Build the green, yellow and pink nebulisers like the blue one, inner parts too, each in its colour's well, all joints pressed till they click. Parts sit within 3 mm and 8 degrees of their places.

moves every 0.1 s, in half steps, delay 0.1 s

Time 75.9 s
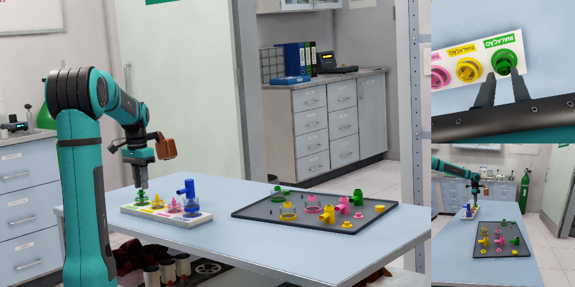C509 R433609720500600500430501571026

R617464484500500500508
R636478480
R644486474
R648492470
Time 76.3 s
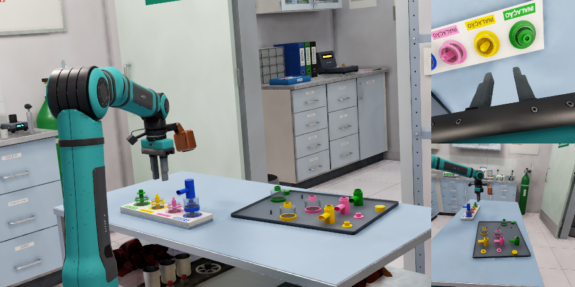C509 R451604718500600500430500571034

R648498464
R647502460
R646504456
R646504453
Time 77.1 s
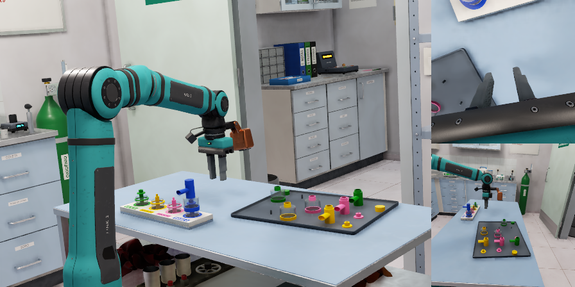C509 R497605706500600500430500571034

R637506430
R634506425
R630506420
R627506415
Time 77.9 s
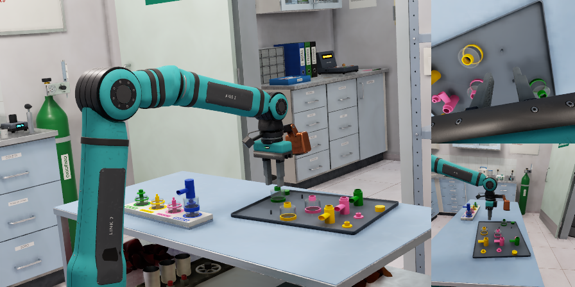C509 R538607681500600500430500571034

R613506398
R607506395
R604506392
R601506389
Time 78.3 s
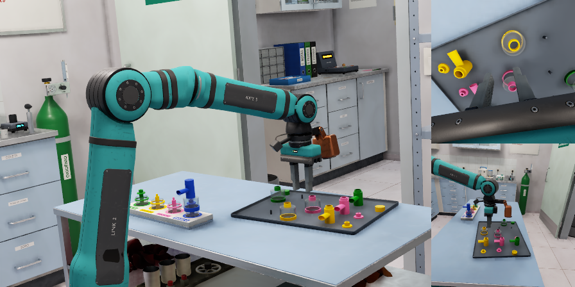C509 R556608665500600500430500571034

R599504387
R590506389
R579504398
R561502419
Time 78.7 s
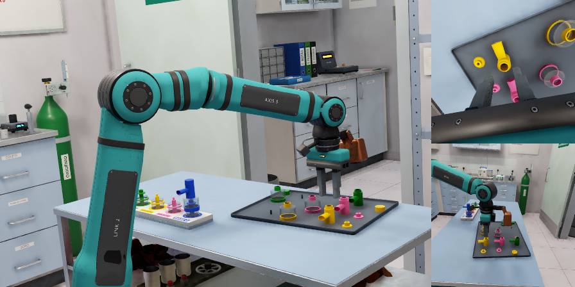C509 R572609648500600500430500571034

R542500440
R522500466
hold
R503498494500500500500
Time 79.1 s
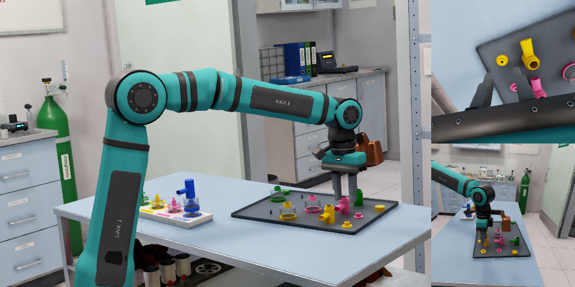C509 R579610639500600500430500571034

hold
hold
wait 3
R496498501
R493498501
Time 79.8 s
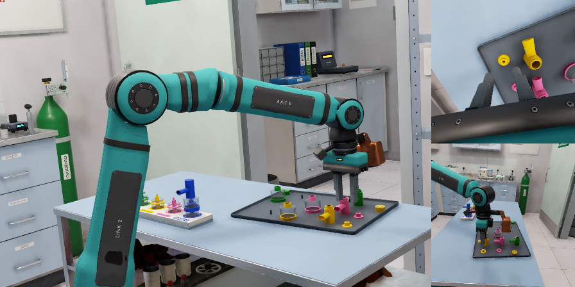C509 R579610638500600500430500571034

hold
hold
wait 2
R499506501
R500518500
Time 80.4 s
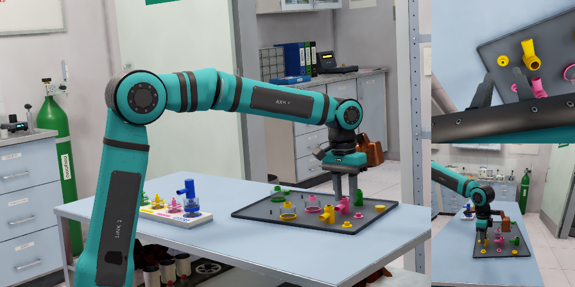C509 R579610639500600500430500571034

R500540500
R499558499
R497566500
R497564500
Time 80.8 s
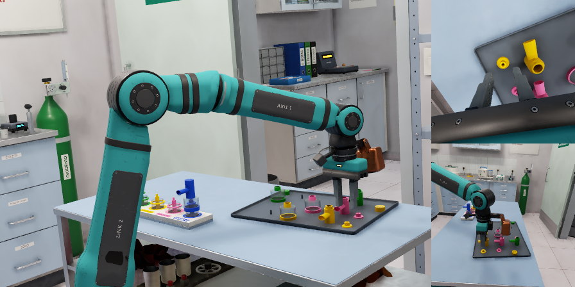C509 R579615639500600500430500571034

R497550500
R497536500
R497520500
hold
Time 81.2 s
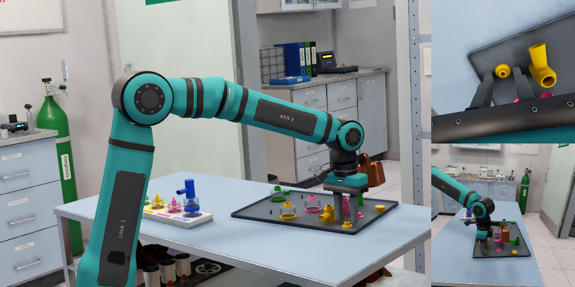C509 R579625639500600500430500571034

hold
hold
hold
R499498499500500500475
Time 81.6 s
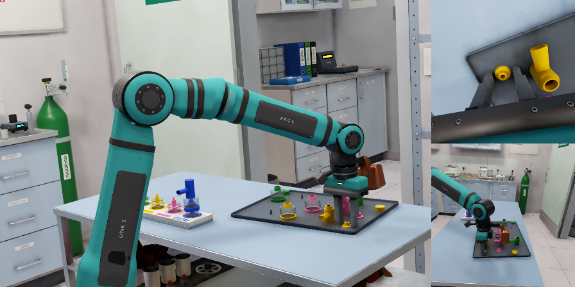C509 R579626639500600500430500571034

hold
hold
hold
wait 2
R497484500
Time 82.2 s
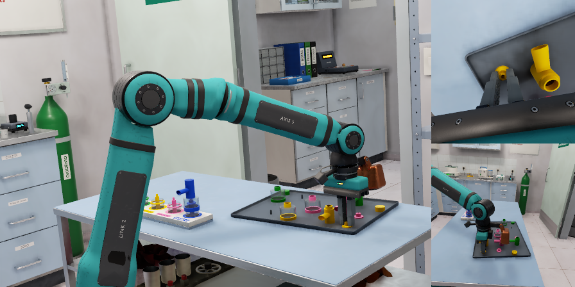C509 R579626639500600500430500571013

R496468501
R490438504
R480414509
R458396520
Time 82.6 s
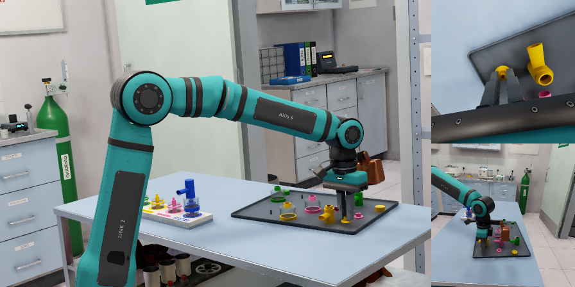C509 R578621639500600500430500571013

R432394531
R408408544
R390428554
R379450560
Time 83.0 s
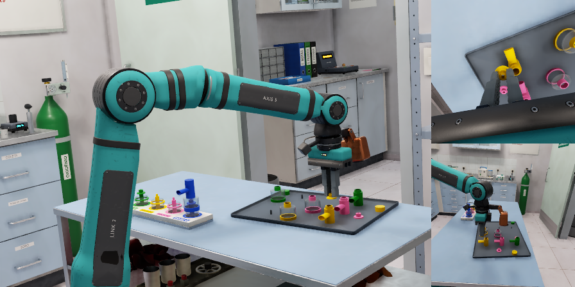C509 R568606644500600500430500571013

R372466564
R370478566
R367490566
R366496567
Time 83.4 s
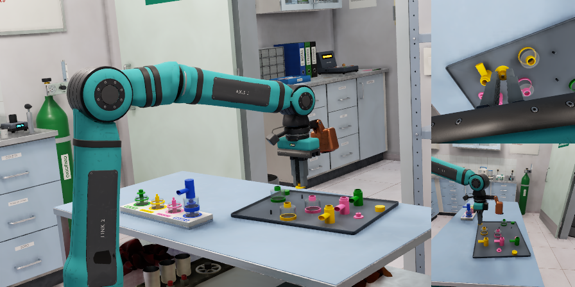C509 R549600654500600500430500571013

R366502567
R366504567
R367504566
R367506566
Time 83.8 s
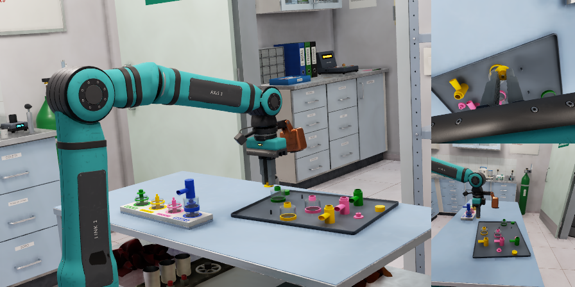C509 R528601665500600500430501571013

R367504565
R367506566
R366504567
R366506564
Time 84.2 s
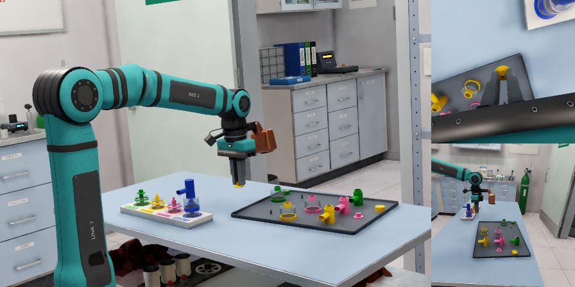C509 R507602675500600500430501571013

R367506566
R367506566
R367506566
R366506567
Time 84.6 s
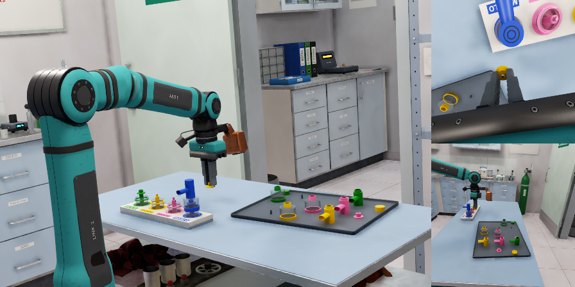C509 R486603686500600500430501571013

R366506567
R367508566
R369508564
R377510561
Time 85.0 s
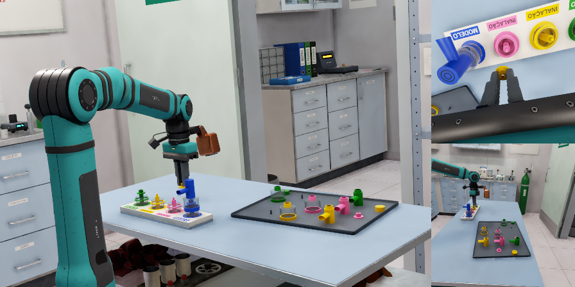C509 R465604696501600500430501571013

R387510557
R411512544
R438512531
R465508516
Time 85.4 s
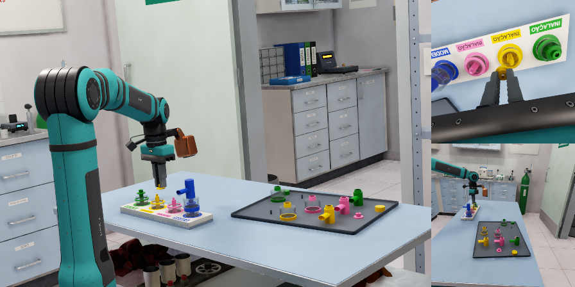C509 R448606705500600500430501571013

hold
hold
hold
hold
hold
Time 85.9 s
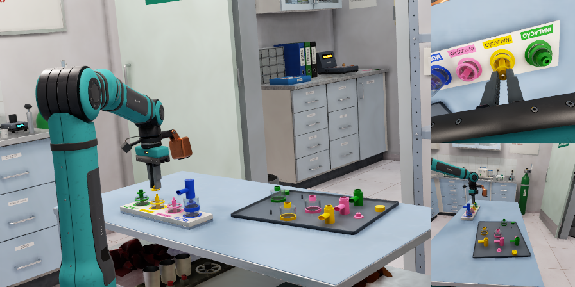C509 R445607707500600500430500571013

hold
R503498497
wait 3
R501508496
R501520496
R501528496
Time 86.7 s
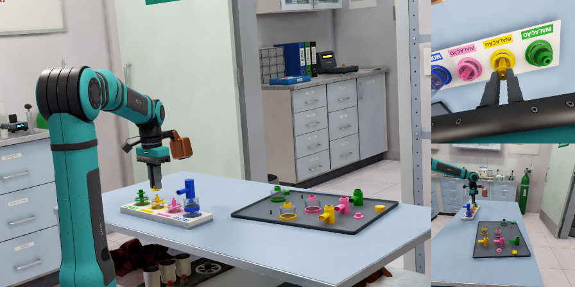C509 R446608707500600500430500571013

R500528497
R500520497
hold
hold
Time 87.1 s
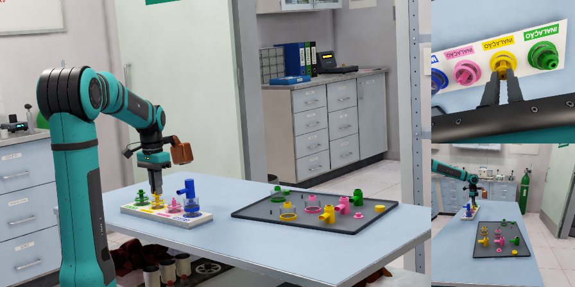C509 R446612706500600500430500571013

hold
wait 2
R500500497500498500513
hold
hold
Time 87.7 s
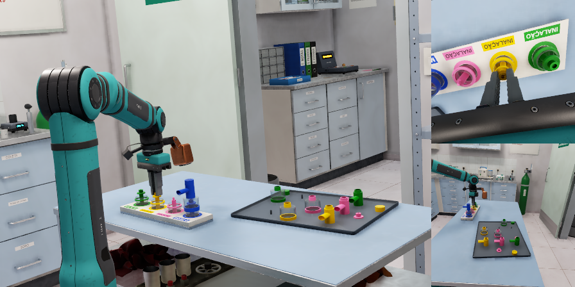C509 R446613706500600500429500571014

hold
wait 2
R500482500
R504468499
R523446492
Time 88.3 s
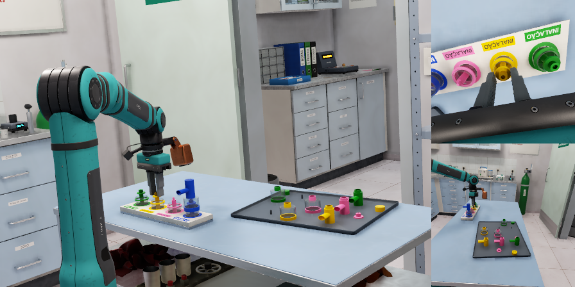C509 R446613706500600500429500570026

R548436480
R584438468
R612452457501500499508
R632468451
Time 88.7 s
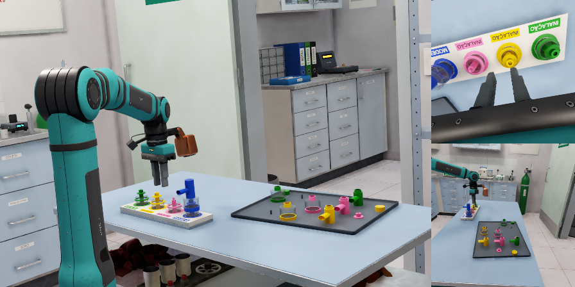C509 R452604704500600500429500570026

R640482448
R644494447499500499500
R646500445
R647506447
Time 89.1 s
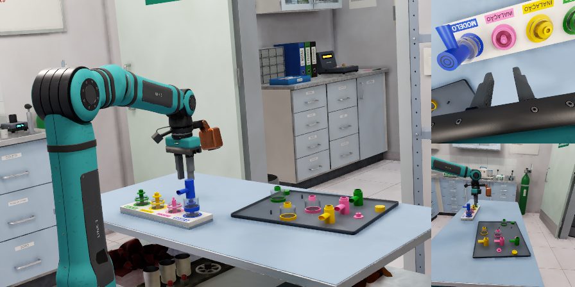C509 R473600697500600501429499570034

R647508447
R647510447
R644510447
R644512447
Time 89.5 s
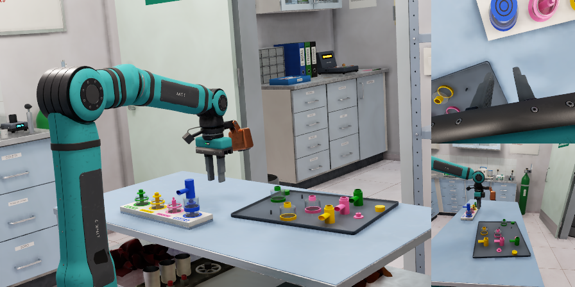C509 R496602689500600500429500570034

R644512447
R646512445
R647512447
R647512447
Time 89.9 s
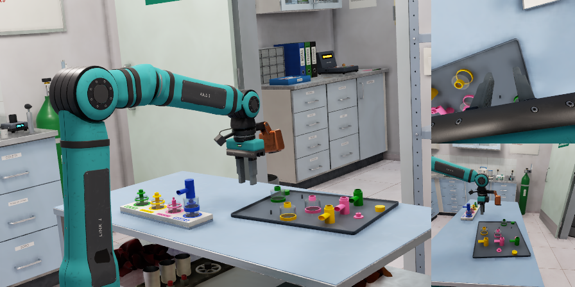C509 R519604681500600500429500570034

R646512448
R646512448
R646512448
R646512448
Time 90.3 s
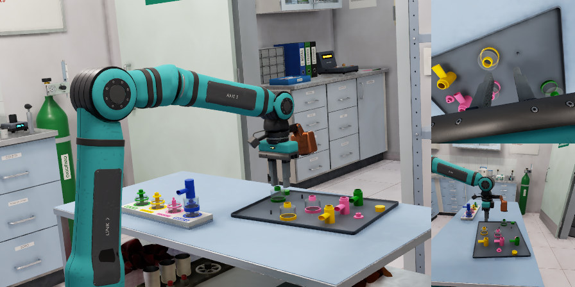C509 R542606673500600500429500571034

R646512448
R644512449
R643512448
R634510451
